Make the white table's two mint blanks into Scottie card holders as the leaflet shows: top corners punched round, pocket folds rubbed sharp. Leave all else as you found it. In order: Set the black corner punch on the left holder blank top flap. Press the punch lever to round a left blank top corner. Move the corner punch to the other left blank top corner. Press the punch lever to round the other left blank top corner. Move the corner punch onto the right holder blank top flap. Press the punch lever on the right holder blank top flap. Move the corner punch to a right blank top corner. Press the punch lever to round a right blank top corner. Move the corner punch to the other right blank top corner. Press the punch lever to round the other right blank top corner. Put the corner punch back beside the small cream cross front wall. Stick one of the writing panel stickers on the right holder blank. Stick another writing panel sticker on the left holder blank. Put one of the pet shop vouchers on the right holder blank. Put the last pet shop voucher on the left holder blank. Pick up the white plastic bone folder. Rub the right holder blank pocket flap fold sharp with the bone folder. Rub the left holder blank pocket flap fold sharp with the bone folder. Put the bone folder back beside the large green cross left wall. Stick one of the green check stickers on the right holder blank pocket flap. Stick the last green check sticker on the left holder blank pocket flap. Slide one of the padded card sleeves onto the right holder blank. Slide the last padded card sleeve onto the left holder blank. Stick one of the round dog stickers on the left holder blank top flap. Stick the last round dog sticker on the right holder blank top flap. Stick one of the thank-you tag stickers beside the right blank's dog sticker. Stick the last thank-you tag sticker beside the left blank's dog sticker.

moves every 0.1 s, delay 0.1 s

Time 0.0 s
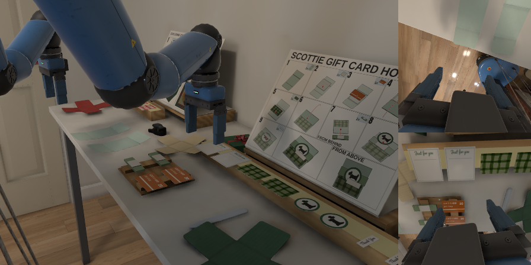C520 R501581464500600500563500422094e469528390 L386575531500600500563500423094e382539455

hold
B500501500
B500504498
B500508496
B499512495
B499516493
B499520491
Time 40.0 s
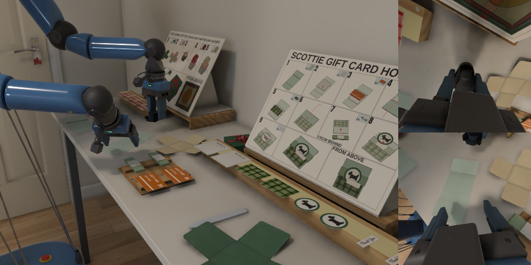C520 R440603510507574567600500490081e357544474 L462599559500600500571500430042e384529573

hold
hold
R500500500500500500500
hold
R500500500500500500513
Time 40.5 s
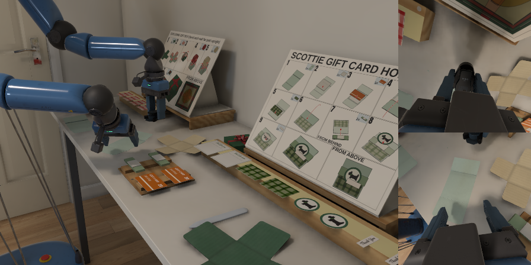C520 R440603510506575566600500490081e358544474 L461599559500600500571500430042e384529573

R498500501499503500500
R494501502497506501500
R490501503495511502500
R487501504494515502500
R485502504493517502500
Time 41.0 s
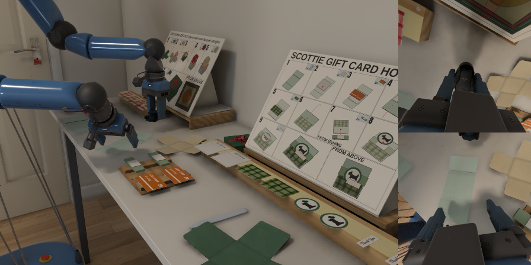C520 R437603511513579561597501478094e352544475 L461599559500600500571500430042e384529573

R485503504492517502500
R486504504493516502500
R488505504494514502500
R492508502496509502500
R496511501498504501500
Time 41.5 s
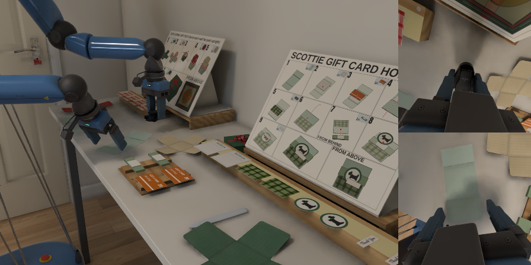C520 R430606513525586544587500450094e338543473 L461599559500600500571500430042e384529573

R499510500500502500500
R500507500
R500504500
hold
hold
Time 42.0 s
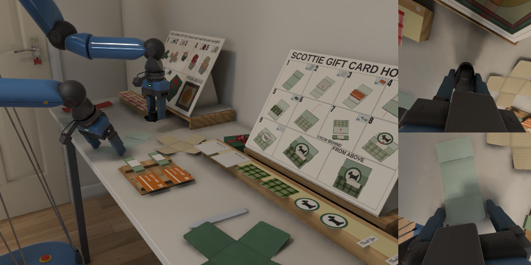C520 R429610513526586543585500448094e337543472 L461599559500600500571500430042e384529573

R499499500500500500488
hold
R500500500
hold
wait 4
R500494500504500497500
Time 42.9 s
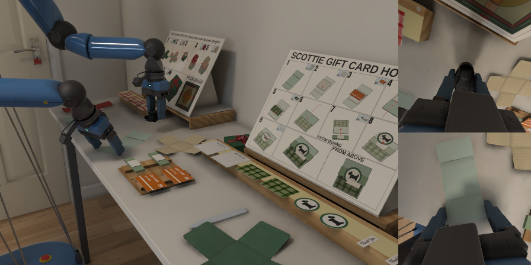C520 R429610513526586543585500448086e337543472 L461599559500600500571500430042e384529573

R501488500509499494500
R504484499513494493500
R509484497513488494500
R518490495508479496500
R525497493503472499500
